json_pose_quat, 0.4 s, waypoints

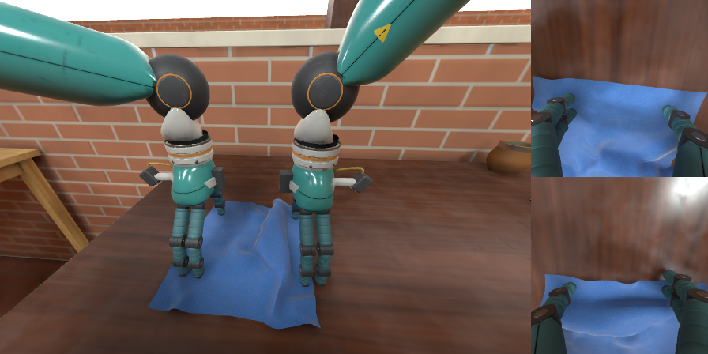R 420 -66 16, 0 0 -100, -100 -3 0, 120, tips 0 -70 146, 12 68 146, -12 68 147. L 433 104 15, 0 0 -100, 99 -10 0, 121, tips 0 69 145, 12 -68 146, -12 -68 146. Base. Head 0 29. Camera 198 0 260, 88 0 -48, 0 -100 0
{"right": {"position": [0.420, -0.066, 0.016], "rotation": [0.002, 0.717, -0.697, -0.001], "gripper": 0.120, "thumb": [0.000, -0.070, 0.146], "index": [0.012, 0.068, 0.146], "middle": [-0.012, 0.068, 0.147]}, "left": {"position": [0.433, 0.104, 0.015], "rotation": [0.000, -0.743, -0.669, 0.001], "gripper": 0.121, "thumb": [0.000, 0.069, 0.145], "index": [0.012, -0.068, 0.146], "middle": [-0.012, -0.068, 0.146]}, "base": [0.000, 0.000, 0.000], "head": [-0.001, 0.500]}

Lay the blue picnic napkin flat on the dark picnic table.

{"right": {"position": [0.417, -0.082, 0.013], "rotation": [0.005, 0.711, -0.703, -0.004], "gripper": 0.118, "thumb": [0.000, -0.068, 0.146], "index": [0.012, 0.068, 0.147]}, "left": {"position": [0.433, 0.104, 0.013], "rotation": [0.005, -0.744, -0.669, 0.004], "gripper": 0.118, "thumb": [0.000, 0.068, 0.146], "index": [0.012, -0.068, 0.147], "middle": [-0.012, -0.068, 0.147]}}
